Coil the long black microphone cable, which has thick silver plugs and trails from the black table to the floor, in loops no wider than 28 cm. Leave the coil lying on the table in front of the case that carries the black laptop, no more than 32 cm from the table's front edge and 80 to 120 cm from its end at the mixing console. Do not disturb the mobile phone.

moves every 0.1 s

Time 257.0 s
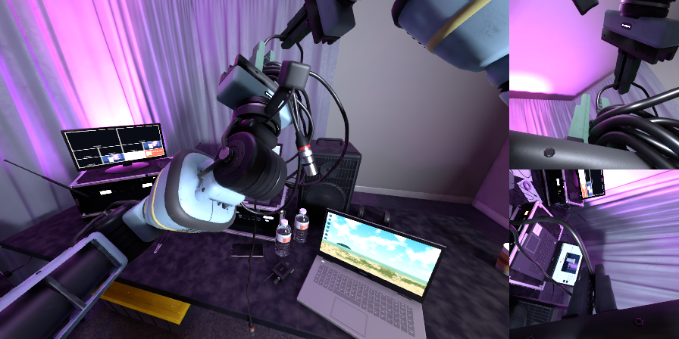C523 R519475368451537579473408527005e572511280 L506483346509431572576551540012e439563324 E514523

hold
R520508505490503510500 L501499500500505500500
R539517510480505519500 L502499499500510500500e488501499
R548523512476506521500 L503500500500513500500
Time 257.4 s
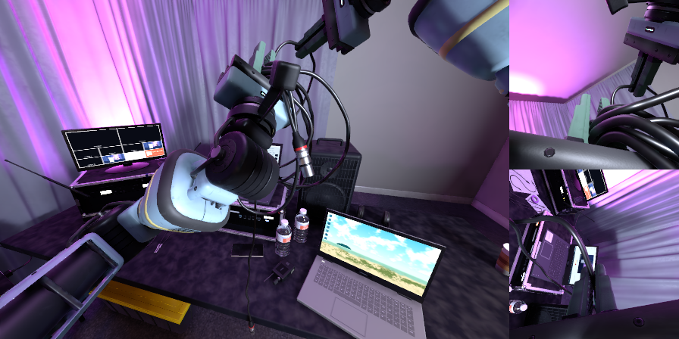C523 R530480371448543574492411545005e575512280 L506483346516431570580551532012e436563324 E514523

R545524508477507520500 L503500500500513500500
R541530502478510519500 L501500499500513500500
R537535496479513518500e535533506 L501499498500513500500
R536539492480514517500 L503499498500513500500
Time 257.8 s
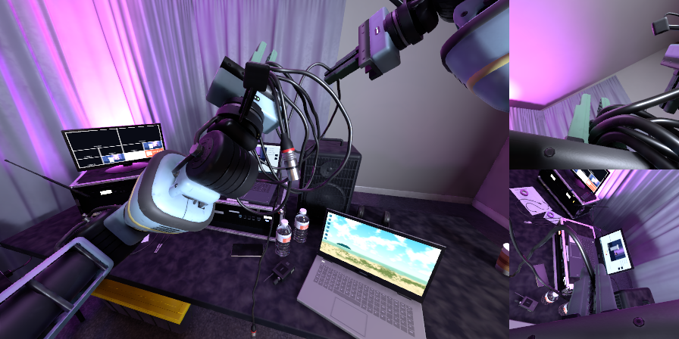C523 R547494371446550568525433570005e586520281 L507483346529431566584551516012e431565323 E514523

R535540490480515517500 L503499499500513500500
R532539488480515517500 L502499499500513500500e486501498
R529541487480515517500 L501500498500512500500
R521544483480517517500 L501499499500508500500
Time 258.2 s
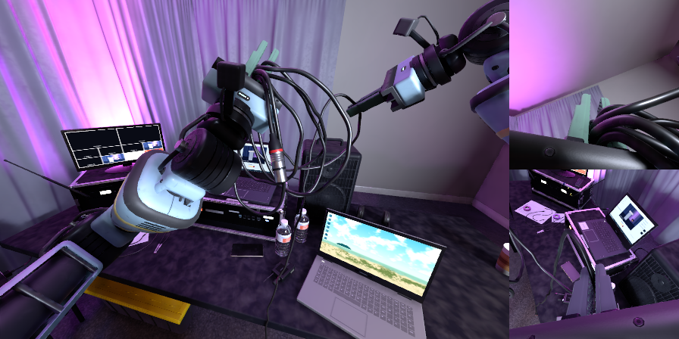C523 R561512366448556565556466575005e602536280 L508483345540431560586551501012e425566322 E514523

R514545478479518517500 L501499500
R509546474478518518500
R505545472478519518500
R502546473479519518500
